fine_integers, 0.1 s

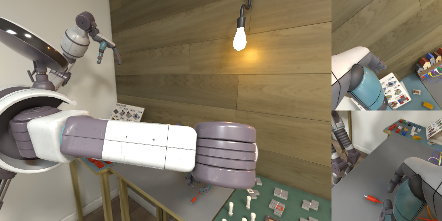R 570 -405 33, -27 -2 -96, -10 100 0, 7, tips 24 38 133, 27 78 135, 9 54 93. L 544 252 646, 0 0 -100, -100 0 0, 119, tips 21 14 152, 30 -130 154, 6 -130 154. Base. Camera -18 -770 570, 71 67 -22, 69 -73 -2
57047,-40453,3340,1418,-28634,168,720,2388,3840,13313,2652,7762,13546,894,5438,9317,54410,25188,64628,22205,-22217,40,11900,2147,1366,15190,2992,-12961,15359,583,-13011,15448,0,0,0

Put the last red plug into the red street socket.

56449,-40550,3040,1410,-28645,151,686,2396,3835,13305,2653,7766,13542,894,5439,9328,54334,25118,64674,22210,-22223,40,11900,2147,1367,15190,2992,-12960,15360,583,-13011,15448,-3,-6,-1
